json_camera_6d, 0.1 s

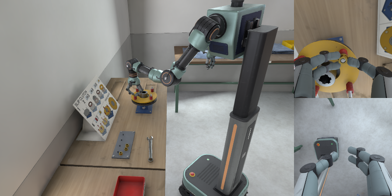R 532 -264 1725, 4 87 50, 74 -36 57, 22, tips 0 -20 145, 12 19 146, -12 19 147. L -86 -20 1465, 5 88 47, -95 -11 30, 12, tips 0 17 129, 12 -13 131, -12 -12 130. Base. Camera 1699, -4 -86 -50
{"right": {"position": [0.532, -0.264, 1.725], "rotation": [-0.674, -0.344, 0.654, 0.738, -0.364, 0.569], "gripper": 0.022, "thumb": [0.000, -0.020, 0.145], "index": [0.012, 0.019, 0.146], "middle": [-0.012, 0.019, 0.147]}, "left": {"position": [-0.086, -0.020, 1.465], "rotation": [-0.318, 0.461, -0.829, -0.947, -0.108, 0.303], "gripper": 0.012, "thumb": [0.000, 0.017, 0.129], "index": [0.012, -0.013, 0.131], "middle": [-0.012, -0.012, 0.130]}, "base": [0.000, 0.000, 0.000]}

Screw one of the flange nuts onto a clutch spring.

{"right": {"position": [0.532, -0.264, 1.725], "rotation": [-0.674, -0.344, 0.654, 0.738, -0.364, 0.568], "gripper": 0.022, "thumb": [0.000, -0.020, 0.145], "index": [0.012, 0.018, 0.146], "middle": [-0.012, 0.019, 0.147]}, "left": {"position": [-0.085, -0.018, 1.464], "rotation": [-0.493, 0.428, -0.758, -0.869, -0.198, 0.453], "gripper": 0.000, "thumb": [0.000, 0.015, 0.128], "index": [0.012, -0.010, 0.129], "middle": [-0.012, -0.011, 0.130]}, "base": [0.000, 0.000, 0.000]}
